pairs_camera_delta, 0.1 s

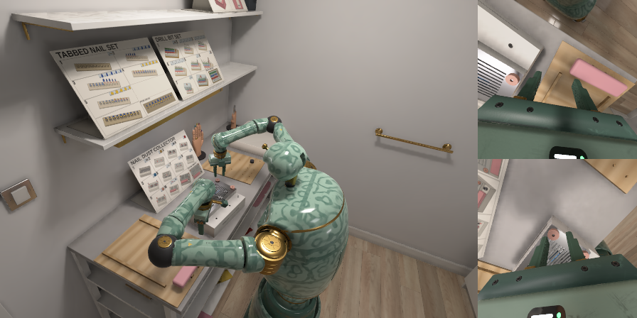R -106 81 1379, -7 84 55, 95 -11 29, 34. L -151 287 1085, -7 83 55, -17 54 -83, 61. Base. Camera 971, 7 -83 -55

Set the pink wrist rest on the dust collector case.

R: position x=+36 y=-25 z=+15 rotation rx=+0.4 ry=-4.8 rz=-3.3 | L: position x=-11 y=+24 z=-29 rotation rx=+0.7 ry=-15.6 rz=-10.2 | base forward=+0 left=+0 turn_left=+0.0
